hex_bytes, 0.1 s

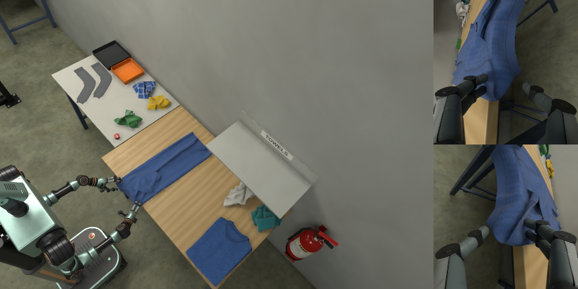R -342 1957 637, 13 55 83, 45 -78 44, 59, tips 0 -37 145, 12 38 146, -12 41 147. L -481 1957 781, 83 54 11, -45 78 -43, 59, tips 0 37 145, 12 -38 146, -12 -41 146. Base. Camera 1944, 9 86 50, 99 -10 0

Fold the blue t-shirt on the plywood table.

7FC8108067C28027D9A2E8008208048007E28038007EA7FE7F67F480783A8018279F78007D980180082C7FC80082B7FD800800800
